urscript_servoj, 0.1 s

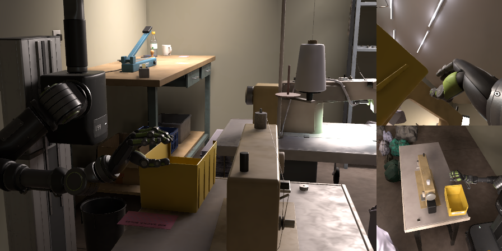R joints 129 147 42 128 30 -28 -160, 423 -332 931, 99 4 -13, 13 7 99, 37, tips 16 23 113, 25 77 114, 6 77 114, -11 77 111, -28 79 98. Torso joints 623. Camera 705 -1298 1218, -22 95 -22, 97 23 0
servoj([2.2557, 2.5635, 0.7346, 2.2299, 0.5242, -0.4956, -2.7894])
rq_move(142)
set_thumb([0.016, 0.023, 0.113])
set_index([0.025, 0.077, 0.114])
set_middle([0.006, 0.077, 0.114])
set_ring([-0.011, 0.077, 0.111])
set_little([-0.028, 0.079, 0.098])
set_torso([0.623])

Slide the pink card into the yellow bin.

servoj([2.0900, 2.5738, 0.6661, 2.1593, 0.6537, -0.7528, -2.9428])
set_thumb([0.017, 0.023, 0.113])
set_middle([0.006, 0.076, 0.114])
set_little([-0.028, 0.079, 0.099])
set_torso([0.624])
